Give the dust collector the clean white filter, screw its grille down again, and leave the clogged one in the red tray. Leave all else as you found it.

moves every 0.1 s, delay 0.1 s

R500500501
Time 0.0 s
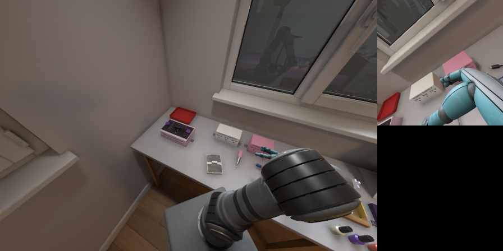C545 R580624330429524566569541560081t513490603i518589604m503590605e540552267

R500498501
R500492501e500492500
R500483501e500483500
R500474501e499475500
R500467501e496471502
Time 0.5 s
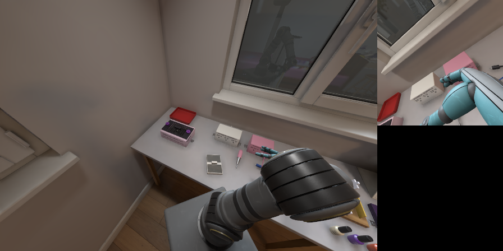C545 R580624330429524566569541560081t513490603i518589604m503590605e539552267

R499467501e496470502
R499467501e496470502
R499470501e499471500
R500471501e500471499
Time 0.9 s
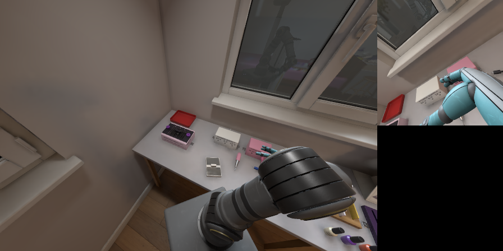C545 R580623330429524566569541559081t513490603i518589604m503590605e538551268

R500472501e501471499
R500471501e500471500
R500471501e500471500
R500474501e502472499
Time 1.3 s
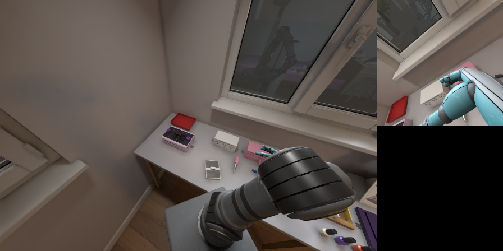C545 R580623330429524566569541560081t513490603i518589604m503590605e538551267

R500481501e506475498
Re506484498
hold
hold
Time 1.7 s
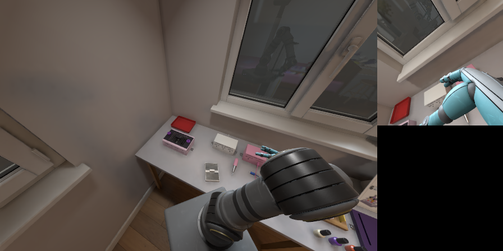C545 R580624330429524566569541560081t513490603i518589604m503590605e539552267

hold
hold
B501503496
B503509487
B507517475
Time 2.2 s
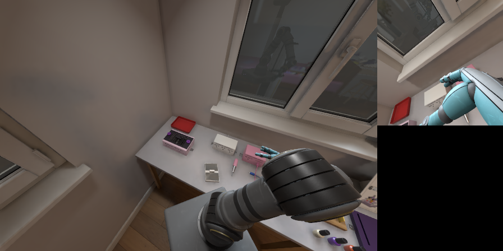C545 R580625330429524566569541560081t513490603i518589604m503590605e539552267

B510525463
B513533452
B516540442
R498499500 B519545434
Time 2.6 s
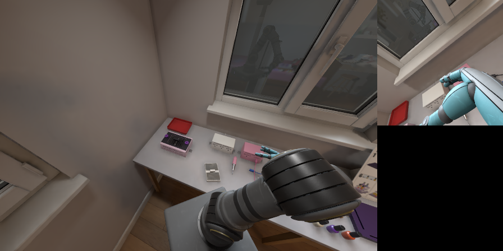C545 R580625330429524566569541560081t513490603i518589604m503590605e539552267

R498499501 B522549427
B524553421
B525555417
B525557416
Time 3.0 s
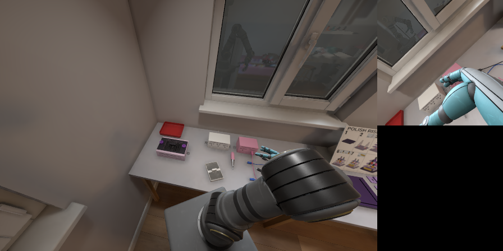C545 R580625330429524566569541560081t513490603i518589604m503590605e539552267

B525557416
B525556417
B524553420
B522550425
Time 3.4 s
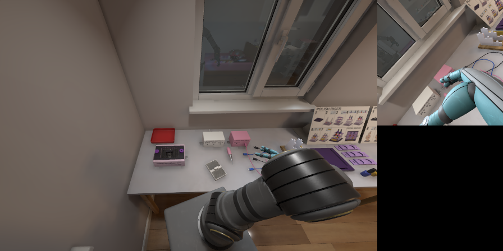C545 R580624330429524566569541560081t513490603i518589604m503590605e540552267

B520546432
B517540440
B514534450
B511527461
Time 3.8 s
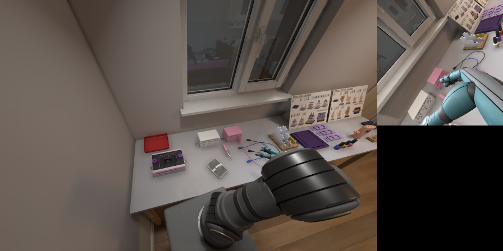C545 R580624330429524566569541560081t513490603i518589604m503590605e540552267

B508519472
B504511484
hold
hold
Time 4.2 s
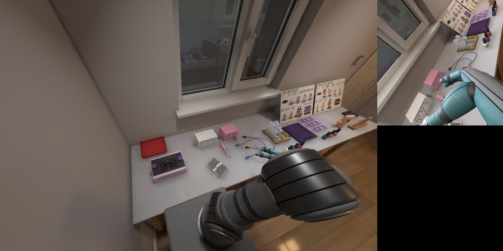C545 R580624330429524566569541559081t513490603i518589604m503590605e540552267

hold
hold
hold
hold
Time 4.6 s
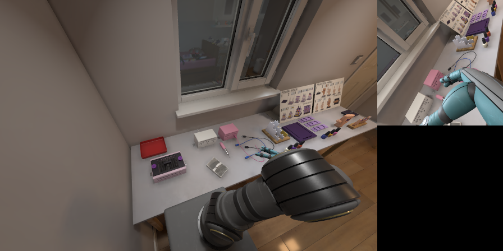C545 R580624330429524566569541560081t513490603i518589604m503590605e540552267

hold
Ri501500500m501500500
Ri502500500m502500500
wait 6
R502501504499501500500
R505503509498503499500
R509505516497505498500
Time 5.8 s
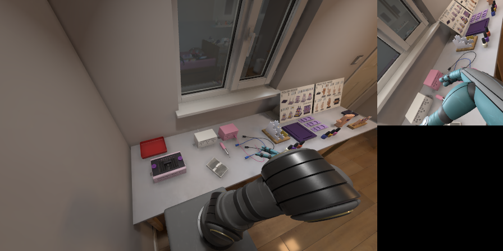C545 R580625330429524566569541559081t513490603i520589604m505590605e540552267

R514507524496507497500
R518508532495510496500
R521510539493513496500
R523511546492517496500
